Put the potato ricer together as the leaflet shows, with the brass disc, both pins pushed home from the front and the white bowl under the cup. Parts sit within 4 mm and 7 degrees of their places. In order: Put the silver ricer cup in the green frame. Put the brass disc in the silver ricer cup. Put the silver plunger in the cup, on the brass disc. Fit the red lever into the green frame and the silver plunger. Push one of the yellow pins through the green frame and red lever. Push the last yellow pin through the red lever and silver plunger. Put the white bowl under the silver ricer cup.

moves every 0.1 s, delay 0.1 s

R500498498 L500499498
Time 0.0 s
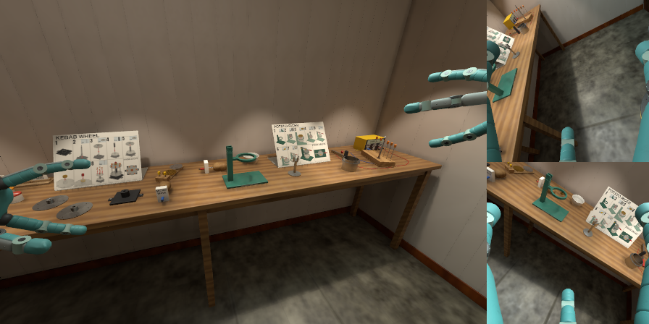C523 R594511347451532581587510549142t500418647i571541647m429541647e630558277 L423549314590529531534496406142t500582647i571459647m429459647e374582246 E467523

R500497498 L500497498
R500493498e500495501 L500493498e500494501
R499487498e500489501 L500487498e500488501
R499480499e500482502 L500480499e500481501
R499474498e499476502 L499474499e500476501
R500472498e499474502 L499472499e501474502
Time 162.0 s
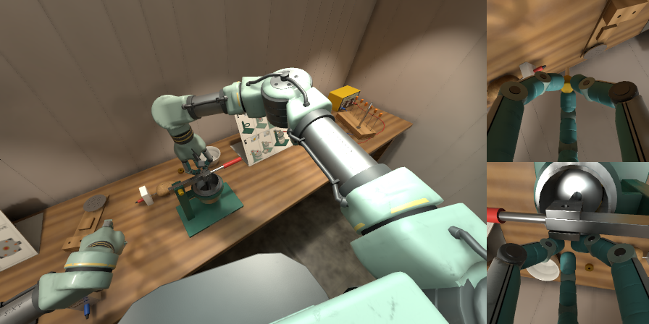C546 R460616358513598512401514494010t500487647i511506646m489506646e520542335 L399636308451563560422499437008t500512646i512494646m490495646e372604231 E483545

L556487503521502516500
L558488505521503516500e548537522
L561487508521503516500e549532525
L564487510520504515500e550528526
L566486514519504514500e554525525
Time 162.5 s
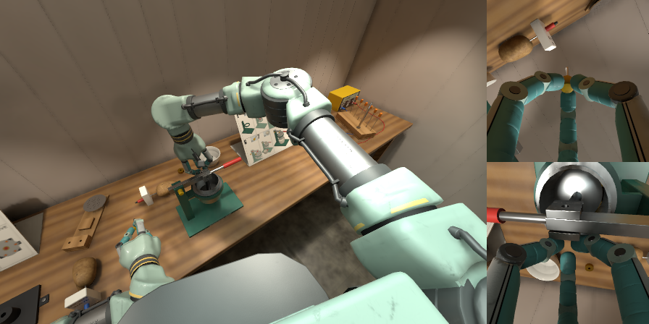C546 R460616358513598512401514494010t500487647i511506646m489506646e520542335 L423630311442528576420499440008t500512646i512494646m490495646e396626240 E483545

L567486516518505512500e554520528
L568485520515504510500
L568484523512504508500
L567484527508503505500
R501499499 L565484531505502503500
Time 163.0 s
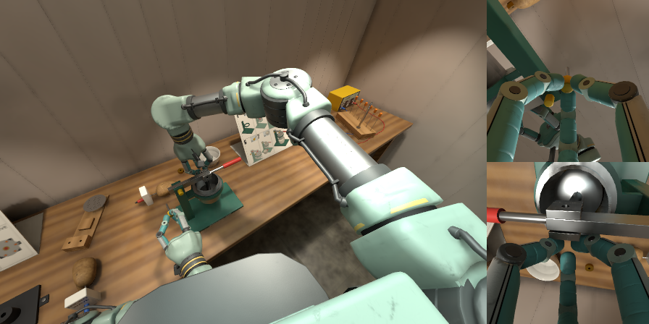C546 R460616358513598513401514494010t500487647i511506646m489506646e520542335 L447625318444503583417500444008t500512646i512494646m490495646e414632249 E483545

L562485534
R501499499 L556486534
L545488529
L532491522
L519494513
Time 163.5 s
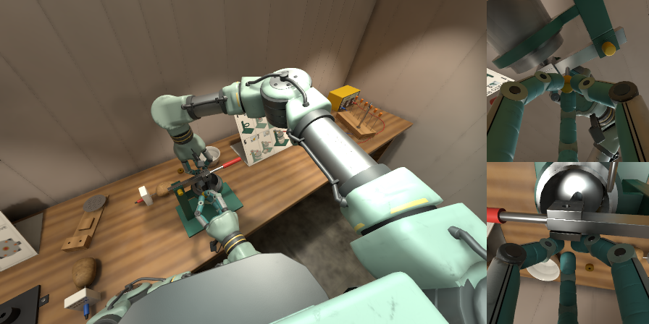C546 R460616358513598512401513494010t500487647i511506646m489506646e519542335 L471619331445498583417500444008t500512646i512494646m490495646e437631262 E483545

hold
hold
Lm521511486
hold
hold
hold
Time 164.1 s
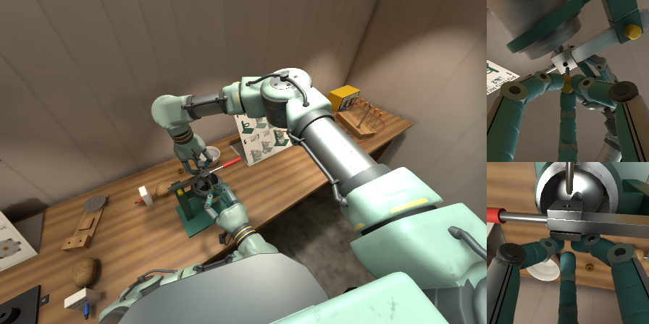C546 R460616358513598512401513494010t500487647i511506646m489506646e519542335 L476618334445498583416500445008t500512646i512494646m490494646e442630265 E483545

hold
L499500498
Rt500501500
hold
L499499499
Rt500499500
Rt500499500
hold
L500498499
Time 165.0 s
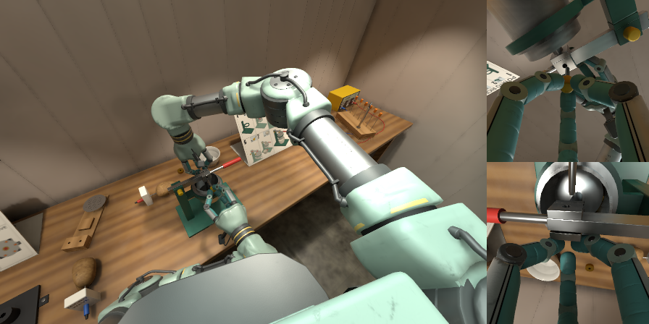C546 R460616358513598512401513494010t500487646i511506646m489506646e519542335 L475618334445498584416500445008t500512646i512494646m490494646e442630264 E483545

L500498500499500500500
L500497501499500499500
R501498497 L500497503498500498500
L500497504498500498500
R501498496 L499497505497499498500
L497497506
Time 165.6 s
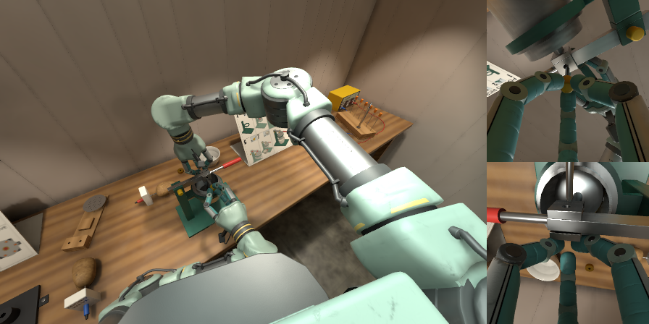C546 R460616357513598512401513494010t500487646i511506646m489506646e520541335 L475618336445501583417500445008t500512646i512494646m490494646e442630265 E483545

R501498496 L495498506
L494498507
R501499497 L492499508
R501499496 L491498511t501482489
Rt500498501 L489499513
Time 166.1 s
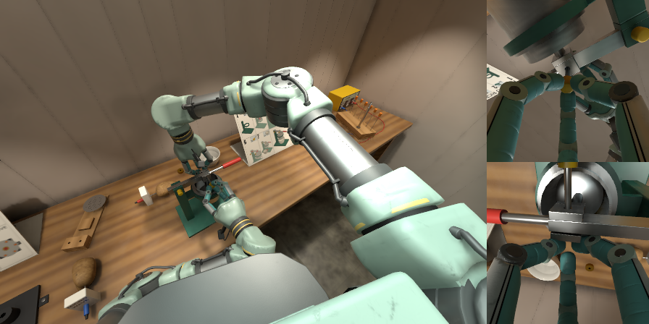C546 R460616358513598513401513494008t500489646i510508646m489506646e520541335 L473618338445503583417500445008t500511645i512493646m490494646e441629267 E483545

R501500495 L488498514t501481489i477514484m522513485
R501500494t500496502 L488499514t501481489i476515483m523514484
Rt500495502 L488498514t501480488i475516482m524514483
R502500493 L489498513
Rt500494502i502497500 L490498512
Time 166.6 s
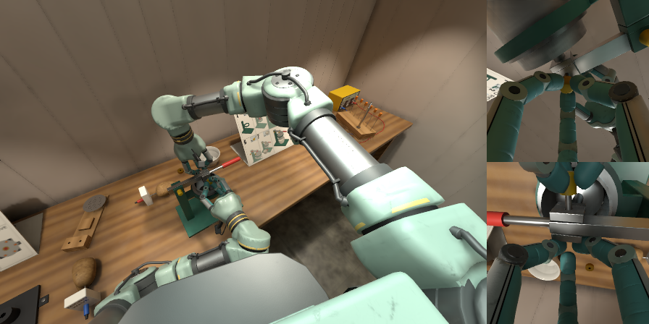C546 R460616357513598513401513494008t500490645i511508646m489506646e520541335 L471618342445503583417500445008t500511645i512493646m490494646e439627268 E483545

Rt500493503i502497501 L491498510
R502500494 L493498508
Rt500492503
Rt500492503i502497500
Rt500492503i502497500
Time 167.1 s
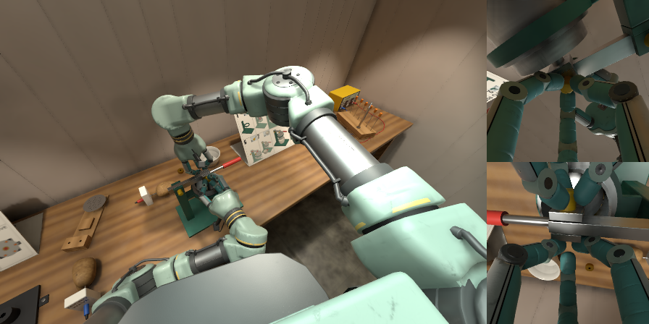C546 R461615357513598513401513494009t500489646i511507647m489506646e520541335 L470618344445503583417500445008t500511645i512493646m490494646e438626269 E483545

Rt500492503
Rt500491503
hold
R501501495i502497499 L496499503
R500501496 L496499502
R499501497t500491504 L496499501t501480488i475515482m523514483
R499501498 L496499500t501480488
R499501498 Lt501481488
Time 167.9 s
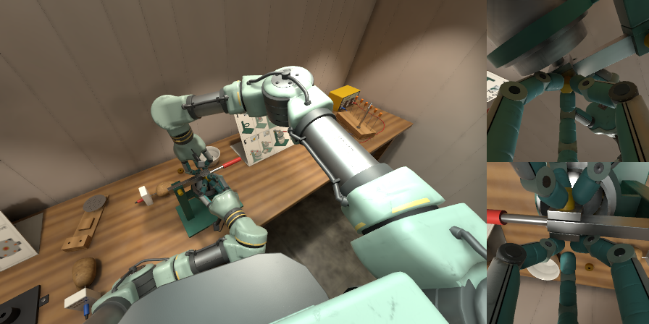C546 R460616357512598513401513494009t500487646i511505646m489506646e520541335 L470618344445503583417500445008t500511645i512493646m490494646e438626269 E483545

Ri502499501 Lt501481488
Ri502500501 Lt501481488
Rt500494502 Lt501480488m524515483
Rt500495501i501501500 Lt501480488
Lt501480488
Rt500496501i500501500 Lt501490494i486508492m513508492
L498498499t500501500i499500500m501500500
Lt500501500i501499500m499499500
Rt500496501i499501500 Lt500502500i502499500m498499500
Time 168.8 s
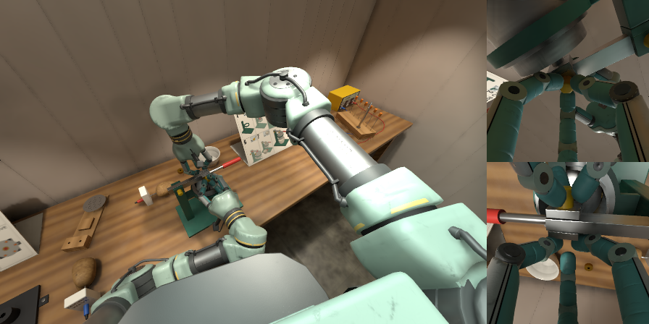C546 R459616357513598513401513494012t500485647i512506646m489506646e519541335 L469618344445503583417500445010t500512645i512493646m489493646e438626269 E483545

Rt500497501 Lt500503500i502499500m497499500
Rt500499501 Lt500507501i505498500m493496500
R500499499 Lt500507501i507497500
R499497501t500501500 Li507497500
R498492500502500502500 L502500496t500503500i508497501m498499500
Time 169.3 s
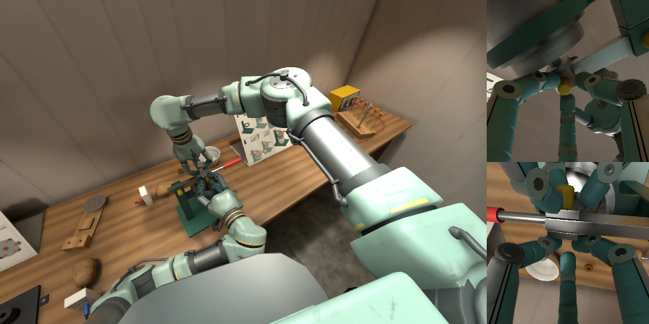C546 R460616357513598512401514494012t500484648i512507646m489506646e519541335 L469617344444503583417500444023t500520646i516490645m482489647e437626269 E483545

R499482497505500505500 L505500492i508497501e501500500
R501469491509500508500t500502499 L508498483i509498502
R505456482513500511500t500502499 L510493471499501499500
R508448475516500513500t500502499 L504485462497501497500i502501501
R510443470517500514500 L492477458495501495500i496502500
